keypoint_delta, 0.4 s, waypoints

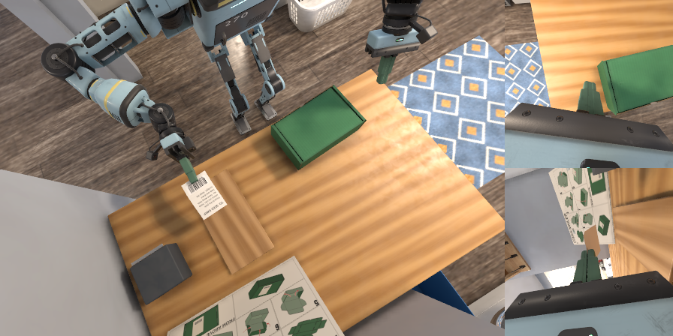R -209 598 133, 49 3 -87, -1 100 4, 0. L 315 572 403, 6 89 -46, -99 0 -13, 0. Base. Camera 1581, -8 96 26, 100 8 0

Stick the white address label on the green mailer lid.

R624501580500499501500499501 L469502471501501499501501499 B500500500
